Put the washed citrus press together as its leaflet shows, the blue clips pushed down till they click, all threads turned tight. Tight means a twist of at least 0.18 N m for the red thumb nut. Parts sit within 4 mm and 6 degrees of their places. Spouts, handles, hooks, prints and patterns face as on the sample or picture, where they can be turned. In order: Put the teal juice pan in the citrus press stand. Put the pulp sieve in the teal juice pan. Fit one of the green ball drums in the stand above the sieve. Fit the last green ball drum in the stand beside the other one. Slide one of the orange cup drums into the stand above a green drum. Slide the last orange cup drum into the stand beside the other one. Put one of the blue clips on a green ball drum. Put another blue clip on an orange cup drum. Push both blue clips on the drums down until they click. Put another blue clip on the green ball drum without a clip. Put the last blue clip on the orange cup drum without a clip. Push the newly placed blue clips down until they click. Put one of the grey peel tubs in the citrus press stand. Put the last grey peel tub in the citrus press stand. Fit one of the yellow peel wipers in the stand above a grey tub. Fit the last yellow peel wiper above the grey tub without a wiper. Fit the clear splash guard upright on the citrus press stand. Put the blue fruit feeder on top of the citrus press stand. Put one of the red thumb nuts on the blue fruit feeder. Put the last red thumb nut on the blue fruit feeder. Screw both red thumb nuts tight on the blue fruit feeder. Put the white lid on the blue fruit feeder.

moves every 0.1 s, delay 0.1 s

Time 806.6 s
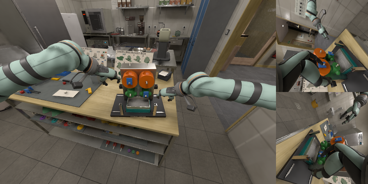C538 R537585342508591541406493534029t512511605i513568606m505537562e616539276 L468560344494591541404507472028t512489604i513432605m505463562e388540284

R522499478489512505500 L483499480489488496500
R520499482490510504500 L485500483490490497500
R515500487492508503500 L489500488492493497500
R509500492495505501500 L493500493495495498500
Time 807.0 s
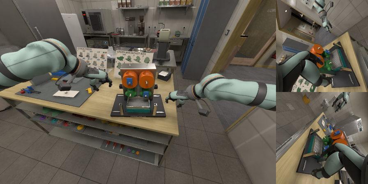C538 R547585333507597525414493551029t512511605i513568606m505537562e623536267 L461560335494597525411506454028t512489604i513432605m505463562e383536277

R503500496498502500500
R500499498 L500499498
hold
L500499499
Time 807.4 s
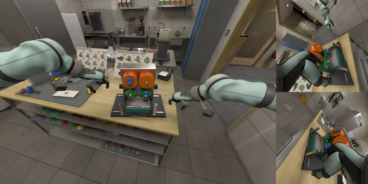C538 R549585330507598520417494555029t512511605i513568606m505537562e624535265 L459560333495598520414506450028t512489604i513432605m505463562e381535275

L502499501502502501500
L506499505504505502500
L512500510507508503500
L516500514510511504500
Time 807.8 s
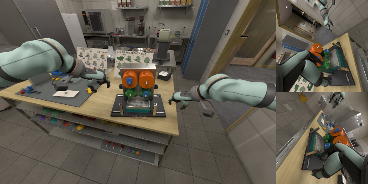C538 R549585330507598520417494555029t512511605i513568606m505537562e624535265 L461560335494597525411506455028t512489604i513432605m505463562e383536278

L519499517512513504500
L520499517513513504500
L519499517513513504500
L518499517513513505500
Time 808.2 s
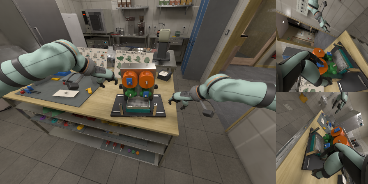C538 R549585330507598520417494555029t512511605i513568606m505537562e624535265 L468560342494591540404506472028t512489604i513432605m505463562e388539284

L518499517512513505500
L519499517512513504500
L517500518511512504500
L512502522509509503500
